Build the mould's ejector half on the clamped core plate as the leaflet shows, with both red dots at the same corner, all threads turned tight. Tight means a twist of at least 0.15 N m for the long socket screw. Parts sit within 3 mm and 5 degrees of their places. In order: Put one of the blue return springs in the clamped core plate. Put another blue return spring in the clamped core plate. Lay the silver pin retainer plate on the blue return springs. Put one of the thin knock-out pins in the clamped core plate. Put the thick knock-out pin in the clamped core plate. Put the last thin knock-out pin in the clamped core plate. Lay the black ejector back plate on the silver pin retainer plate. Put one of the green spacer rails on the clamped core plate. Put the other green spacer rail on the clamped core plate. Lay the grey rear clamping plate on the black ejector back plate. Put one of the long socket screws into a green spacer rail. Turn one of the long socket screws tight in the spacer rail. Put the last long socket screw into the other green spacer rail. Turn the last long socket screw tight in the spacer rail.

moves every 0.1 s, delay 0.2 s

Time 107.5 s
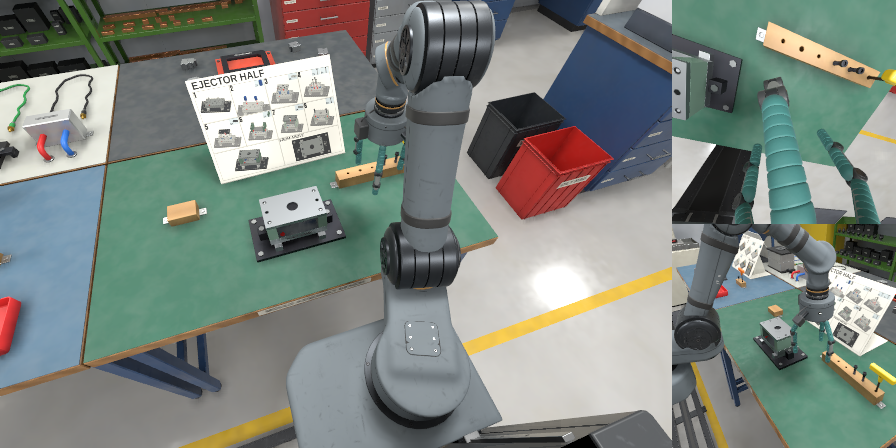C555 R528651398499600501517499599109e532546346

R504502515500496500483
R504502516500496499500
R505502516501496499480
R505503516501496500500
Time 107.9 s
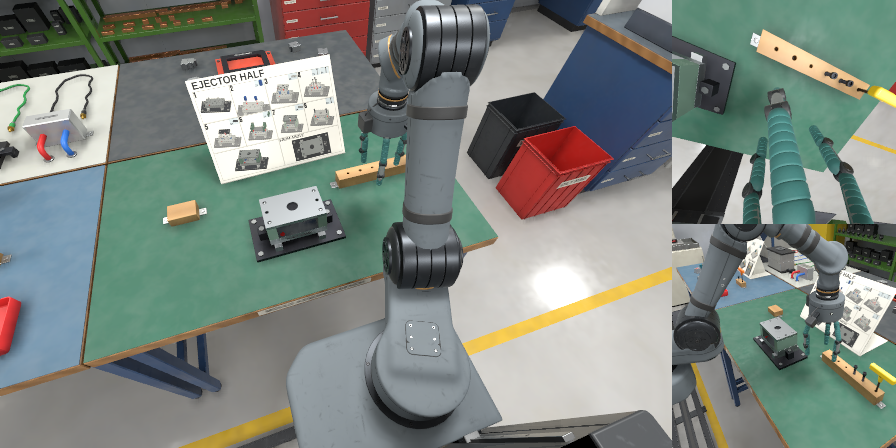C555 R530651404499600501510500599084e533549352

R505504516500496500484
R505504517500496500500
R505504518501495500480
R505505518501495500500
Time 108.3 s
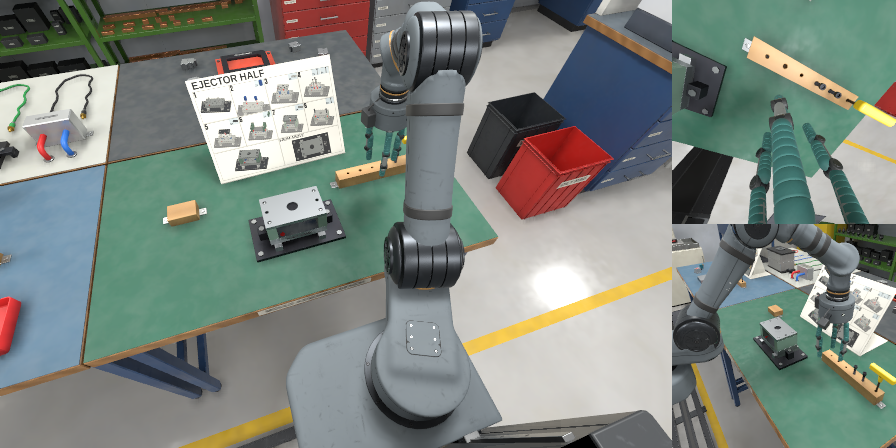C555 R532653411499600500504500600061e534553358

R505505519500496500484
R506506521500495500500
R507508523501494500489
R508511525501494500500
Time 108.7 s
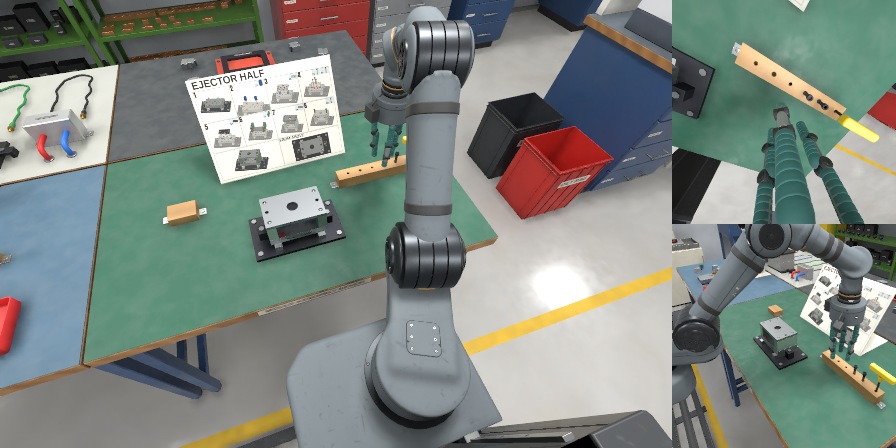C555 R534655419499600500497500600038e535559365

R507512526500494499500
R505510519500496499500
R502506510
R501502504
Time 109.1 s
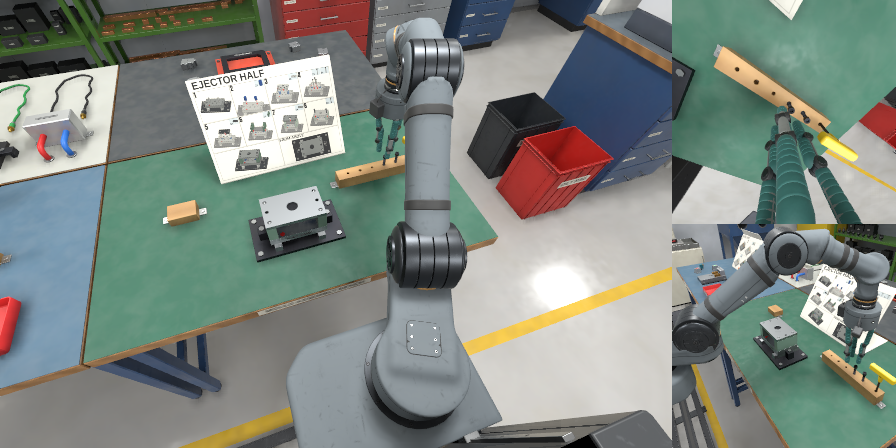C555 R537659430500600499488501599027e537570374

hold
R500500501501500500500
hold
hold
